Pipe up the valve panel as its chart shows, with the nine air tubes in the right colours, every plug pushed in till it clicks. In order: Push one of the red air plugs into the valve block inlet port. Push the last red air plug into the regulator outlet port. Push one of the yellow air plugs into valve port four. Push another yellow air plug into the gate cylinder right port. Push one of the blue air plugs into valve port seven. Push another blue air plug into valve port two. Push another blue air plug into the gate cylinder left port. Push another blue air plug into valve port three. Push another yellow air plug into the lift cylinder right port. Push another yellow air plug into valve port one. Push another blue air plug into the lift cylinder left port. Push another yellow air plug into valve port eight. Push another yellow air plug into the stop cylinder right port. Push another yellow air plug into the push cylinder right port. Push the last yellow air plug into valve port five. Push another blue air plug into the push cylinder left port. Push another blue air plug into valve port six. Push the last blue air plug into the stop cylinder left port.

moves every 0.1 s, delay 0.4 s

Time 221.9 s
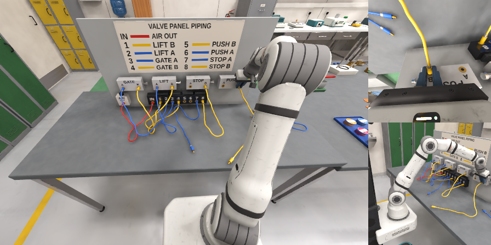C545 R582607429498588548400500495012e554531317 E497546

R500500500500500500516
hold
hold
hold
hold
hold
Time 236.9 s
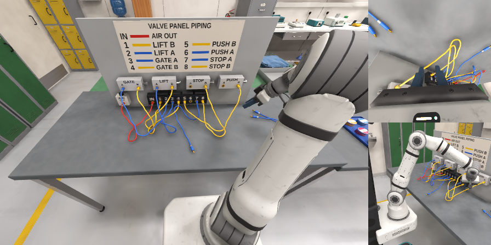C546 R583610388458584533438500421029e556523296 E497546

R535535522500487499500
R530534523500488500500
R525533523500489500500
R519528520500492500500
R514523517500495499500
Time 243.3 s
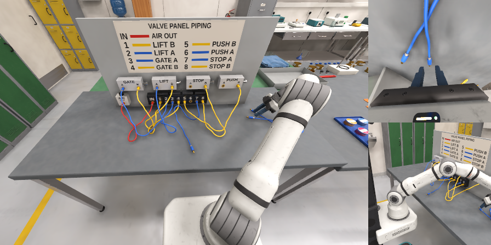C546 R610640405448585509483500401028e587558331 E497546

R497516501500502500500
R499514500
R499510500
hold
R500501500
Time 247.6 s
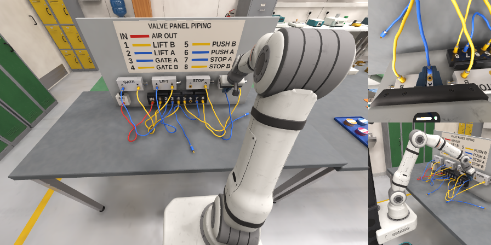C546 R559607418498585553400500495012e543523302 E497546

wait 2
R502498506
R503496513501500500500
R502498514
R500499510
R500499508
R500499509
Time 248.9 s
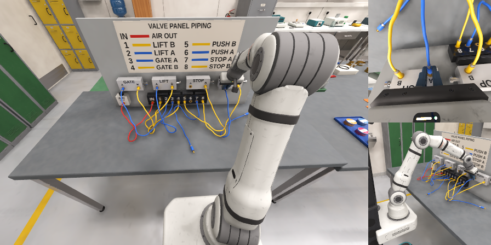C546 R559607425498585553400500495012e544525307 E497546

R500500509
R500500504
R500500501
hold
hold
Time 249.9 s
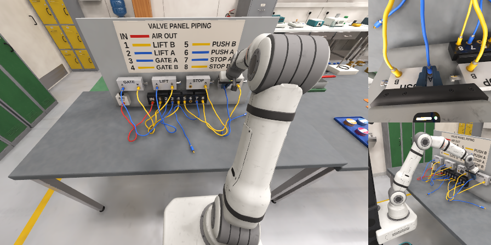C546 R559607428498585553400500495012e544527310 E497546

hold
R500498498
R501489492
R505479484
R515479476500503500500
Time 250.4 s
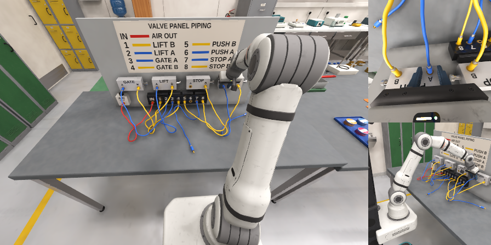C546 R559607428498585553400500495038e544527310 E497546

R526487471500507500500
R536496469500510500500
R542500468500511500500
R544504469500512500500
R545506470500513500500
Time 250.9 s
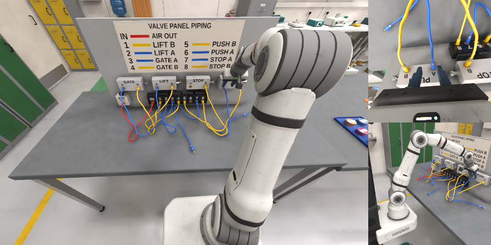C546 R564600421499585553400500498038e544524304 E497546

R545509472500514500500
R545514475499514500500
R544522481499514500500
R543529487500514500500
R540535493500513500500
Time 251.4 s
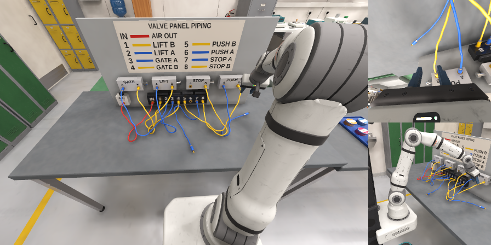C546 R586601404510584553402500520038e547520293 E497546

R536538498500512500500
R530543505499511500500
R522545511500509499500
R508543519
R495538525
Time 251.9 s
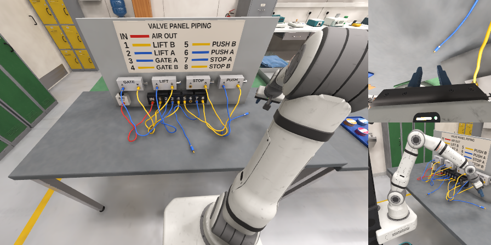C546 R609615397522585548410499543038e553522296 E497546

R483529527500500500500
R476521525
R476511521
R480506515
R489502508
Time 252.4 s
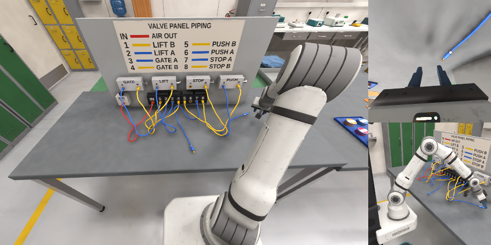C546 R614637406527585546414500552038e562531312 E497546

hold
R500500500
hold
hold
R497504501500502500506
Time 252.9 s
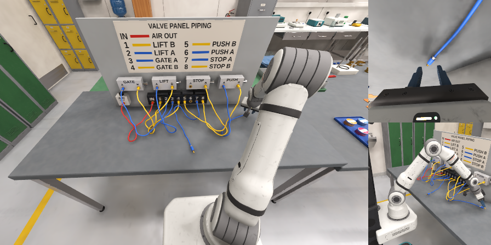C546 R605642414527585546414500552038e559535319 E497546

R495509502500504499500
R495513503500504499500
R498513501
R500511500500501500500
R500508500
hold
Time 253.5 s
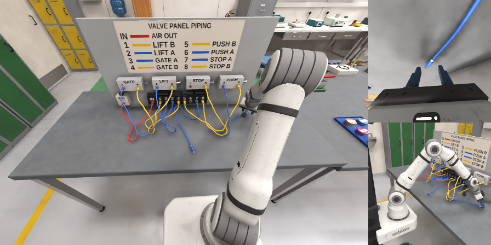C546 R603644415529584545416500555044e559535321 E497546

hold
hold
hold
hold
R500500499500500500460
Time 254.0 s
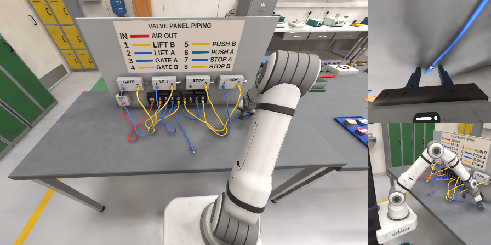C546 R603649415530584544417500556044e559537324 E497546

R500500500500500500460
R500500500500500500460
hold
hold
R500500500500500500460
R500500500500500500467
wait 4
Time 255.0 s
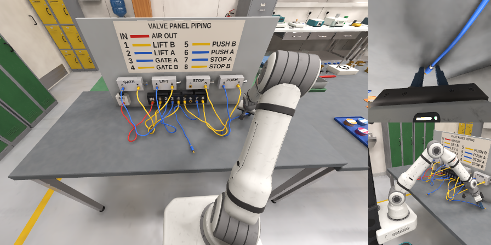C546 R603649415530584544417500556025e559537324 E497546

hold
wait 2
R502498494
R506493483
R507487470500499500500
R504482459500497500500
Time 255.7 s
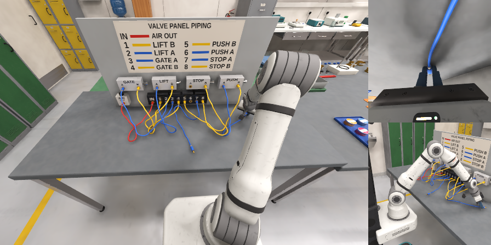C546 R603649415530584544417500556013e559537324 E497546

R498479454500495500500
R492479452500495501500
R488481452500495501500
R486484452499494500500
R485486451499493500500
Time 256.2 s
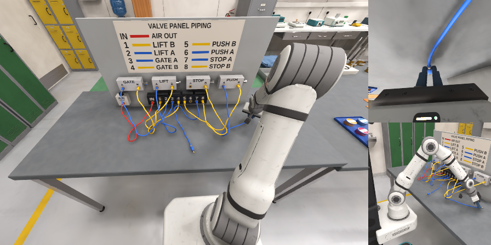C546 R605643401529584546415500553013e559531314 E497546

R485488450499493500500
R485490450500493500500
R484492451500493501500
R482488463499494501500
R478480481499494500500
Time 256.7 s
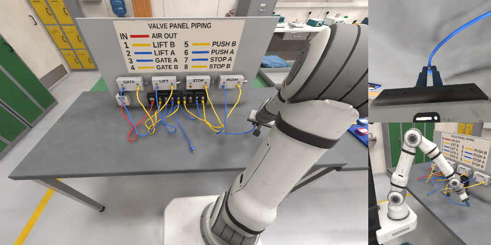C546 R599634375524584548410500544013e551520291 E497546

R473472497499494500500
R467466506500493500500
R463465511500493500500
R460467516500492501500
R458472521500492501500
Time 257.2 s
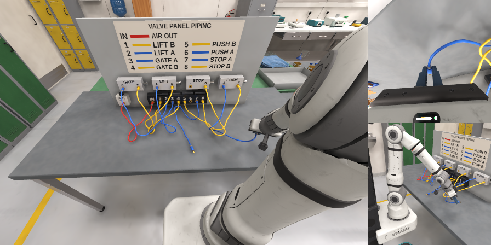C546 R589626357518584550406500534013e539516270 E497546

R457477524500492501500
R456481527500493500500
R456486531500493501500
R456491533500493501500
R457493534500493501500
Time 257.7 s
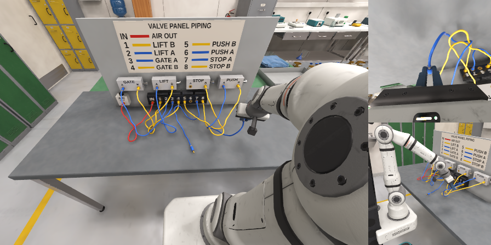C546 R568609365512585552402500521013e532517257 E497546

R457496535500493501500
R458498536500493501500
R458501538501493501500
R459502538501494501500
R460505538500494500500
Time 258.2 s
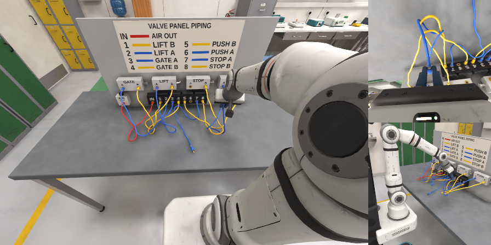C546 R545603380505585553400500510013e536516262 E497546

R461508538500494500500
R463514537501496501500
R467521534501498501500
R474530528
R484540519
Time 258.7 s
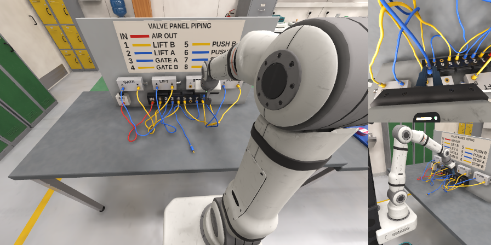C546 R524604400499585553400500498013e535517281 E497546

R493543511
R499542505
R501536503
R501528502
R501517502
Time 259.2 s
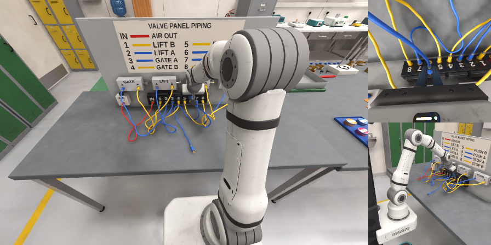C546 R510620414497585553400500495013e529523302 E497546

R500507501
hold
R500500500
hold
hold
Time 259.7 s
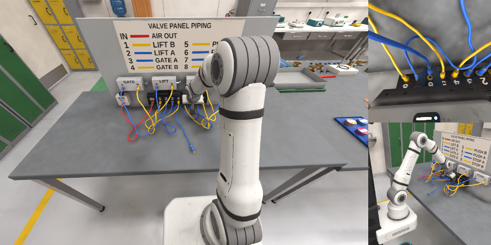C546 R510634416497585553400500495013e527528312 E497546

R501499506500499500500
R501499512500498500500
R501500513
R500500510
R499499508501500500500
R499500508
R499500509
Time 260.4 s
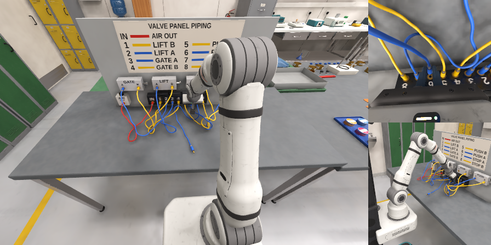C546 R511634418497585553400500494013e527529314 E497546

R499500510
R499500511
R499500511
R499500511
R499500509
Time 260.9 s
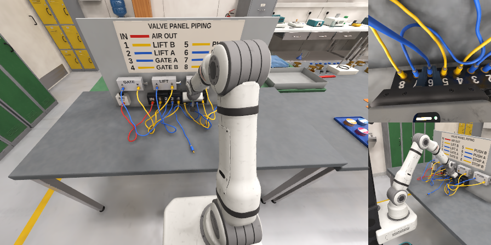C545 R510634423497585553400500494013e527530317 E497546

R499500505
R499500502
hold
hold
R500500500500500500500
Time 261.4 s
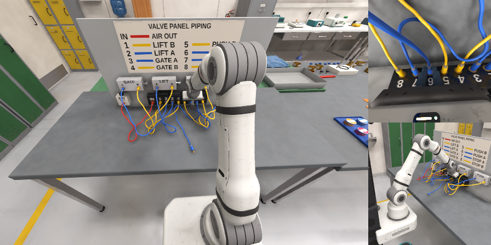C545 R510634425497585552400500494013e526532320 E497546

hold
hold
hold
R500500500500500500516
hold
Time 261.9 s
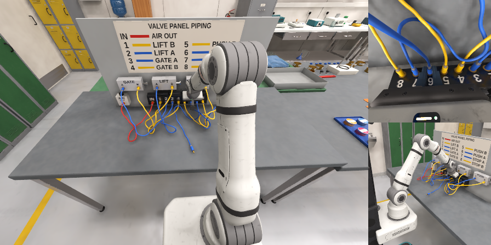C546 R510634425497585553400500494013e526531318 E497546

hold
hold
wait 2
R500499500
R501490494501504500500
R502478485501511501500
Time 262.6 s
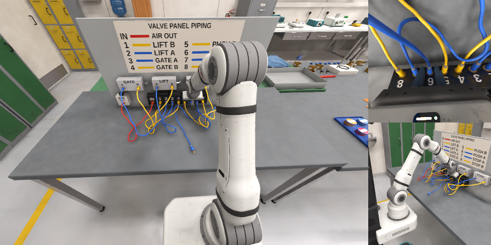C546 R510634425497585553400500494028e527531318 E497546

R503470472501518501500
R504468463500523500500
R504470457500526499500
R504473455500527500500
R504477454499528500500
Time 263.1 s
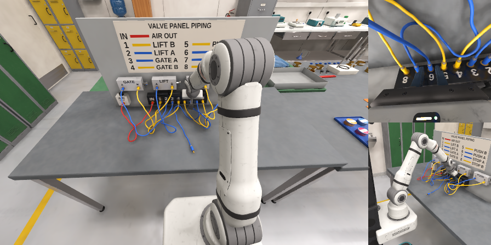C546 R511628420501584553400499504029e526529314 E497546

R504479455499528500500
R503482455499528500500
R502484455499528500500
R502487454499528500500
R501490454499528500500
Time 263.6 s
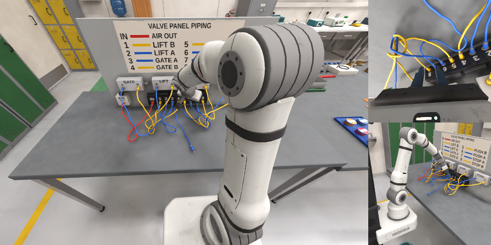C546 R513614398526584547413499550029e526521294 E497546

R501494453499528500500
R499498453499528500500
R498503452499528500500
R498507452499528501500
R497513453498528501500
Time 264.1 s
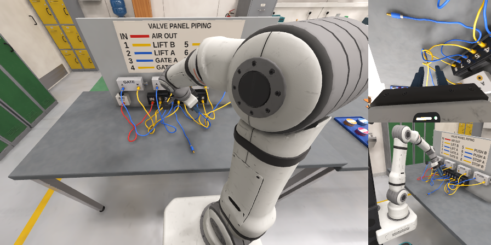C546 R514607374545585529448498585029e528518283 E497546

R495519455498528501500
R493528460499528500500
R493535466499528500500
R493542480499528501500
R493546497499528501500
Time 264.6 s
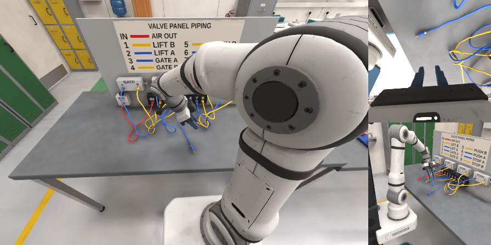C546 R513610349552585504496498600029e529517278 E497546

R494543512499525501500
R496535522499522501500
R498525524500517501500
R499518521500512500500
R499509513500506500500
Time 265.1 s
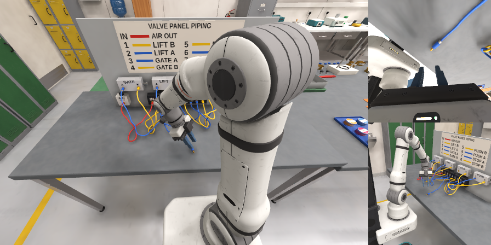C546 R510631339547585477545499589029e522520289 E497546

R499503505
hold
R500500499501500500500
hold
hold
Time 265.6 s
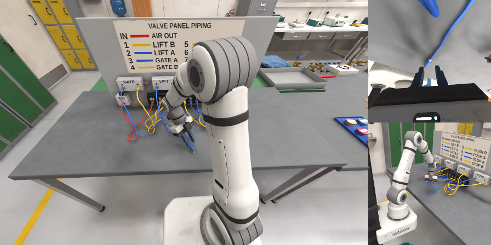C546 R509641349540585466565500576029e516527307 E497546

R503504496498501498517
R505509493496502496500
R504513494496501496500
R503515496497501497500
R501512498
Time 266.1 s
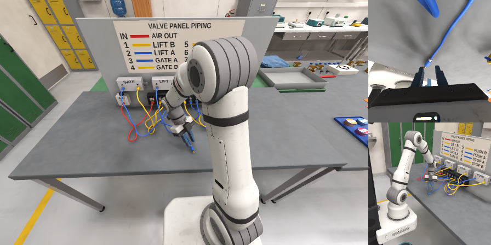C546 R509641349540585466565499576029e516527307 E497546

R500509500
R500504500
hold
hold
hold
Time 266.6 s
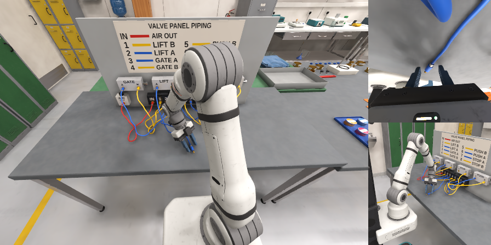C546 R511648346544581461566500575046e513531313 E497546

hold
R500500500500500500460
R500500500500500500460
R500500500500500500460
R500500500500500500464
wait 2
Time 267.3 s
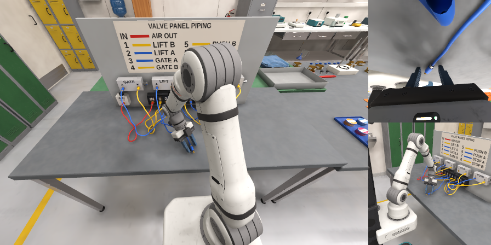C546 R511648346544581461566500575040e513531313 E497546

hold
hold
R500493499
R501480499
R503466500500493500500
R506457502500482500500
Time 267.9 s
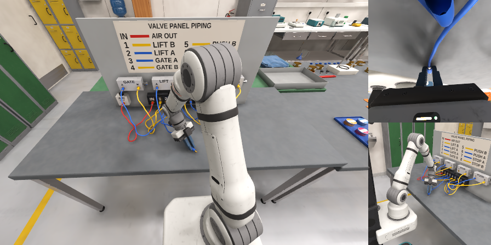C546 R511648346544581461566500575013e513531313 E497546

R507455503500475500500
R508456504500473500500
R508459507500472500500
R507462509500472500500
R505465513500472501500
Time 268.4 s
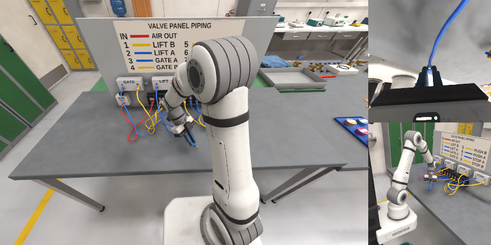C546 R512636347548581467557500582013e516526304 E497546

R503468518500472501500
R502472523500472500500
R500477528500472500500
R499482532500471501500
R499488535500471501500
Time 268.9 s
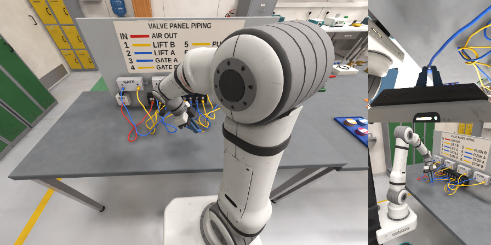C546 R515615351557582495510500600013e524519286 E497546

R498493536500472501500
R496497537500472501500
R496500538500472501500
R496501538500472501500
R495503538500472501500
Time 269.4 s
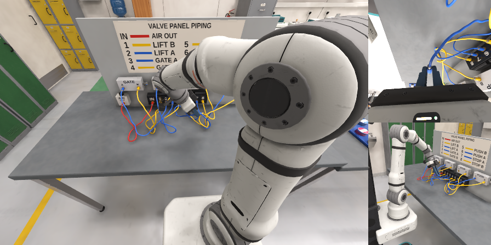C546 R515603366551583523459500591013e529517279 E497546

R494503538499472501500
R494504539499471501500
R493505541499471501500
R494505541500473501500
R494506541500474501500
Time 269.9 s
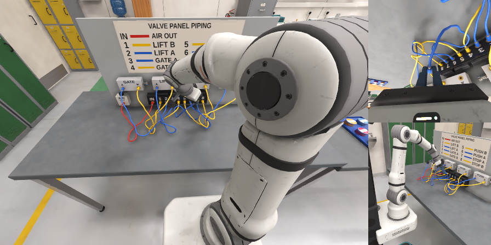C546 R513603386533584544419501559013e529518282 E497546

R495506537500477501500
R496506529500483500500
R497504518500489500500
R499502508
hold
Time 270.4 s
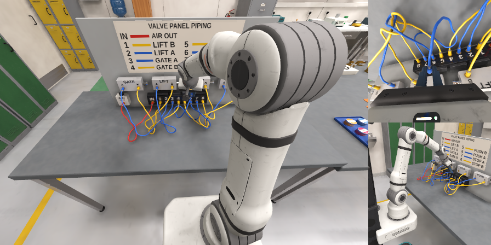C546 R510605407507585553401501512013e529520293 E497546

hold
hold
hold
hold
hold
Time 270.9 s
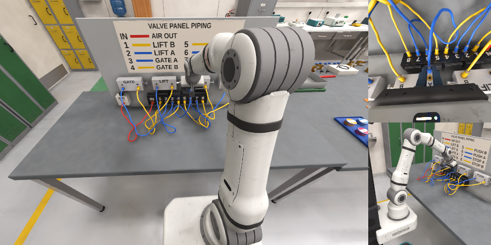C546 R509607416498585553400501494013e529522300 E497546

R501497505503498500500
R502496510506496500500
R502497511
R501499509
R500500509
R500500508500499500500
R499500509
R499499509
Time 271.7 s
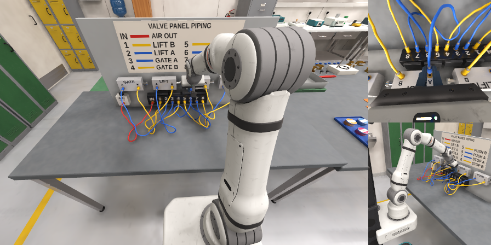C546 R509606419496582557400501491013e529522301 E497546

R499499510
R499499510501500501500
R499500510
R499500509
R499500504
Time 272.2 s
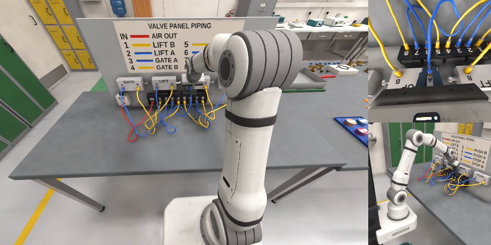C545 R509606423495582557400501490013e529524305 E497546

R499500501
hold
hold
R499500501501500500516
hold
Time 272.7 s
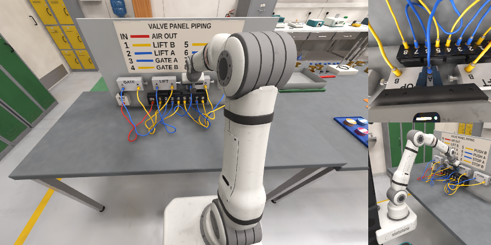C545 R509606425495583556400500491013e529525306 E497546

hold
hold
R500497497
R501488490
R504478481
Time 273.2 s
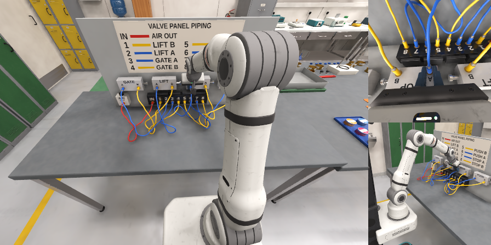C546 R509606425495582558400501491020e529524305 E497546

R513478472499500500500
R523485466
R532493463499501500500
R536497461499501500500
R537499460498501500500
